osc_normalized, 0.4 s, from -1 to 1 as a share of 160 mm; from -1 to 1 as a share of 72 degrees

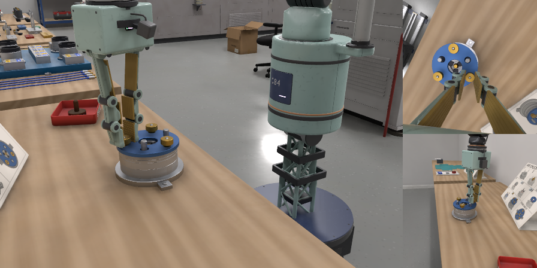R 876 426 947, 0 0 -100, 92 38 0, 23. Camera 1084 1135 1231, -44 -82 -37, -88 48 -1

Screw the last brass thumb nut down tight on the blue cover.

[0.000, 0.000, 0.000, 0.000, -0.001, -0.482, 0.82]
